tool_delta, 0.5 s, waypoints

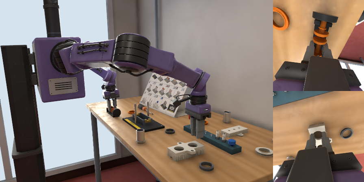R 222 338 822, 0 100 0, 40 0 -92, 21. L -168 380 1377, 4 100 2, -91 4 -42, 26. Base. Camera 416, -1 19 98, 100 4 0

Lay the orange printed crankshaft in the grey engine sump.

R500500500 L500500500500500500474 B500500500
